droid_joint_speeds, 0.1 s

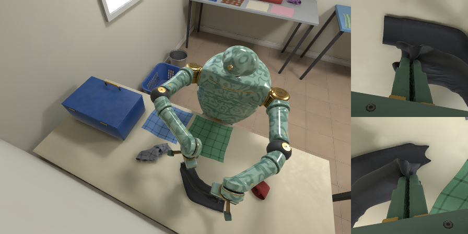R joints 119 16 -103 78 -107 102 -101, 581 -70 136, 0 0 -100, -78 -62 0, 3. L joints 106 12 -81 50 127 -120 82, 664 126 135, -1 -1 -100, 5 -100 1, 3. Torso joints 203. Base. Camera 858 -20 960, -51 -23 -83, -42 91 1

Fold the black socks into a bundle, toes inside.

[-0.18, -0.13, -0.07, -0.35, -0.02, -0.13, -0.16, 0.97, -0.13, -0.32, 0.06, -0.70, -0.32, 0.23, -0.52, 0.97, 0.000, 0.000, 0.000, 0.00]
